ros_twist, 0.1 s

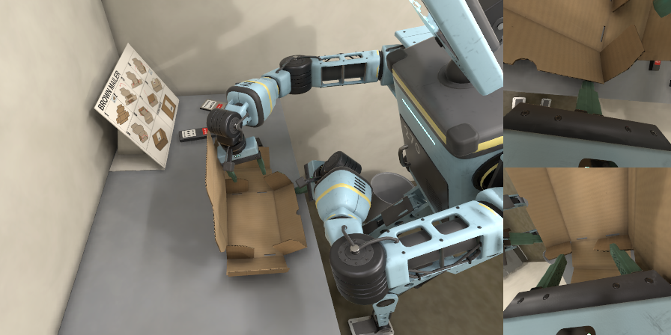R 548 -98 94, -29 -1 -96, 96 0 -29, 81. L 391 -71 33, 38 -38 -84, 1 -91 42, 0. Base. Camera 591 559 801, -6 -69 -72, -100 8 0

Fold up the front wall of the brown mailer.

right_twist: {linear: {x: 0.000, y: 0.000, z: 0.000}, angular: {x: 0.00, y: 0.00, z: 0.00}}
right_gripper: {position: 0.082}
left_twist: {linear: {x: 0.096, y: -0.001, z: 0.073}, angular: {x: 0.00, y: 0.00, z: 0.00}}
left_gripper: {position: 0.000}
cmd_vel: {linear: {x: 0.000, y: 0.000}, angular: {z: 0.00}}
